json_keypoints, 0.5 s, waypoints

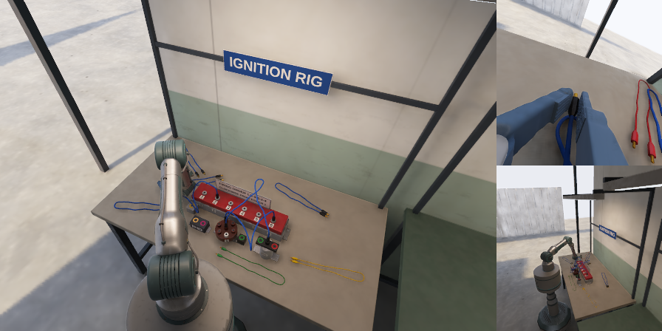R 683 297 36, 51 71 -48, 84 -53 11, 12. Base. Camera -274 -226 1179, 70 4 -71, 7 -100 2
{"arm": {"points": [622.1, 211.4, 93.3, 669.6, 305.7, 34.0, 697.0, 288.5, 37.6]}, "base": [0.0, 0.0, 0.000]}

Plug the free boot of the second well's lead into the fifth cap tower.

{"arm": {"points": [624.4, 200.0, 292.4, 668.5, 288.1, 223.2, 686.4, 283.8, 232.0]}}
